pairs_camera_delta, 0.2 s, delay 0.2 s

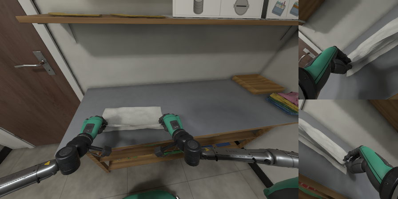R 74 127 528, -15 28 95, -18 -95 25, 0, tips 17 49 120, 29 54 125, 4 54 125, -13 49 121, -27 51 109. L -231 133 515, -3 27 96, -2 96 -27, 0, tips 14 -41 124, 21 -53 126, 3 -50 126, -13 -47 122, -28 -49 109. Base. Head -9 34. Camera 1281, 2 -73 -68

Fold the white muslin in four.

R: position x=+0 y=+12 z=-6 rotation rx=-1.1 ry=+0.2 rz=-0.6 thumb thumb_x=+2 thumb_y=+22 thumb_z=-13 index index_x=-9 index_y=-16 index_z=-8 middle middle_x=+0 middle_y=-8 middle_z=-4 ring ring_x=+0 ring_y=+0 ring_z=+0 little little_x=+0 little_y=+0 little_z=+0 | L: position x=+0 y=+9 z=-5 rotation rx=-1.4 ry=-0.2 rz=-0.2 thumb thumb_x=+6 thumb_y=-36 thumb_z=-20 index index_x=-2 index_y=+23 index_z=-11 middle middle_x=+1 middle_y=+10 middle_z=-5 ring ring_x=+0 ring_y=-1 ring_z=+0 little little_x=+0 little_y=+0 little_z=+0 | base forward=+0 left=+0 turn_left=+0.0 | head pan=-0.1 tilt=+0.0
